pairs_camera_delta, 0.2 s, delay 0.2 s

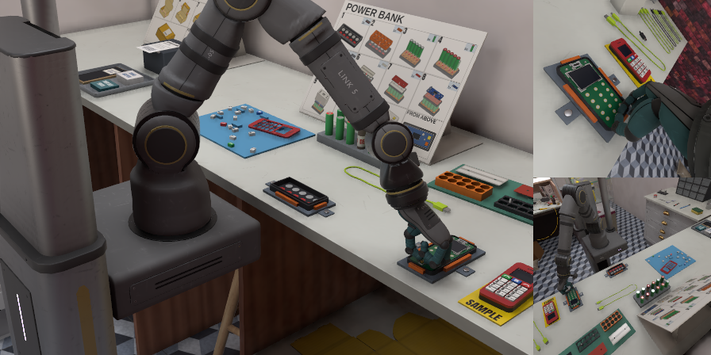R 252 139 1149, -11 80 59, 73 47 -50, 0, tips 14 31 91, 16 44 92, 6 37 57. Base. Camera 640, 0 -90 -44

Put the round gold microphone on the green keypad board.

position x=+0 y=+0 z=+2 rotation rx=-1.4 ry=+5.4 rz=-10.9 thumb thumb_x=+2 thumb_y=+4 thumb_z=-2 index index_x=+0 index_y=-2 index_z=-1 middle middle_x=+0 middle_y=+0 middle_z=+1 | base forward=+0 left=+0 turn_left=+0.0
